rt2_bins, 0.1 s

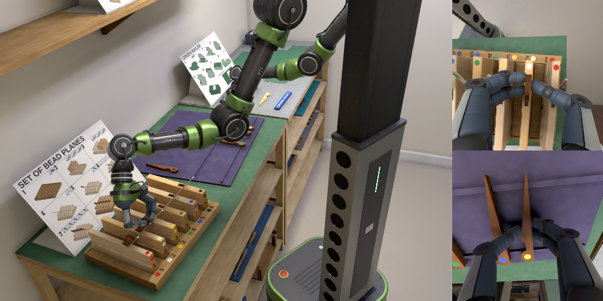R 523 73 29, 2 -3 -100, 57 -82 3, 14, tips 0 -17 146, 12 13 147, -12 14 147. L 77 757 162, -36 -23 -90, -41 91 -7, 3, tips 0 11 130, 12 -9 131, -12 -9 130. Base. Camera -782 1037 972, 69 -47 -55, -60 -80 -8

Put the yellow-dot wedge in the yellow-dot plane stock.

0 128 128 128 128 128 128 255 128 128 128 128 129 129 128 128 128 131 130 123 128 128 127 255 128 128 128 128 128 128 128 128 128 128 128 128
